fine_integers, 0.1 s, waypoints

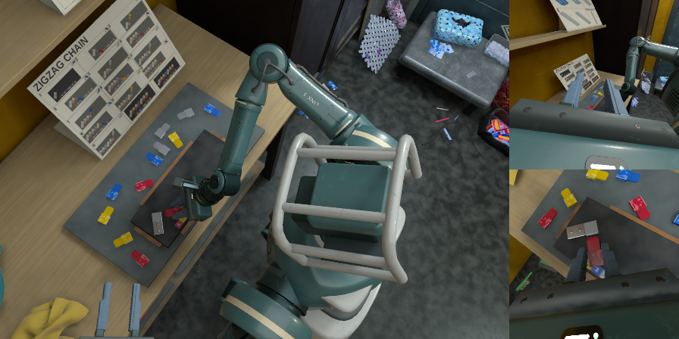R 399 84 72, 46 45 -76, 70 -71 0, 25. L 282 313 471, 57 -82 -7, -79 -53 -31, 35. Base. Camera 92 279 1229, 16 -34 -93, -83 -56 6
39929,8382,7243,-25237,-10372,-9266,2482,28245,31308,47142,16264,-12103,17941,3472,0,0,0

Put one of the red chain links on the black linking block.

40473,8866,5154,-25252,-10344,-9260,2336,28263,31350,47141,16267,-12102,17938,3472,-1,-24,-3
